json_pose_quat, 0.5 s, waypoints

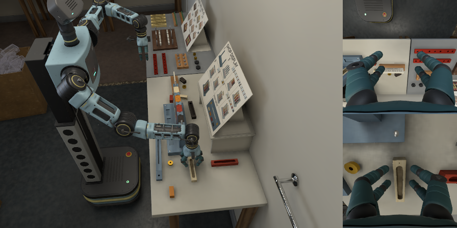R 569 -365 31, 0 -5 -100, 100 0 0, 43, tips 18 -29 131, 19 29 131, -19 29 131, -19 -28 132. L 354 319 240, -1 0 -100, 0 100 0, 69, tips 18 43 131, 19 -43 131, -19 -43 131, -19 43 131. Base. Camera 452 -1091 1180, 3 68 -73, 100 -8 -4
{"right": {"position": [0.569, -0.365, 0.031], "rotation": [0.018, 0.707, 0.707, -0.017], "gripper": 0.043, "thumb": [0.018, -0.029, 0.131], "index": [0.019, 0.029, 0.131], "middle": [-0.019, 0.029, 0.131], "ring": [-0.019, -0.028, 0.132]}, "left": {"position": [0.354, 0.319, 0.240], "rotation": [0.004, 0.000, -1.000, 0.001], "gripper": 0.069, "thumb": [0.018, 0.043, 0.131], "index": [0.019, -0.043, 0.131], "middle": [-0.019, -0.043, 0.131], "ring": [-0.019, 0.043, 0.131]}, "base": [0.000, 0.000, 0.000]}

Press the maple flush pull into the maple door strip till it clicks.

{"right": {"position": [0.569, -0.366, 0.025], "rotation": [0.020, 0.707, 0.707, -0.016], "gripper": 0.032, "thumb": [0.018, -0.024, 0.131], "index": [0.019, 0.024, 0.131], "middle": [-0.019, 0.024, 0.131], "ring": [-0.019, -0.023, 0.132]}, "left": {"middle": [-0.019, -0.042, 0.131]}}
